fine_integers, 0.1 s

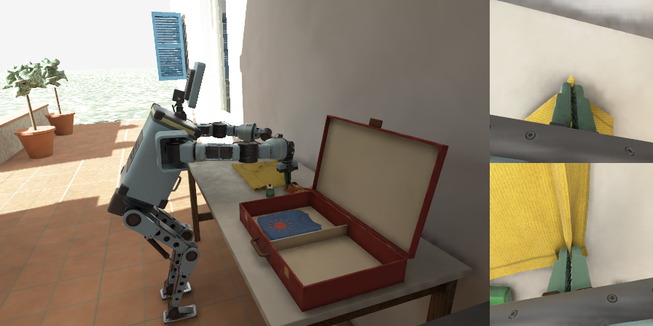R 669 -216 819, 6 -2 -100, 100 0 6, 4. L 794 140 841, 52 0 -85, -2 -100 -1, 4. Base. Camera -64 -1702 1480, 29 90 -31, 95 -32 -3
66949,-21568,81936,21844,21848,433,389,79385,13963,84117,-30230,286,-8479,407,0,0,0

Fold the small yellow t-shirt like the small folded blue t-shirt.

66835,-21524,82434,21746,21746,644,0,78795,13920,85912,-30232,270,-8607,618,-9,2,0
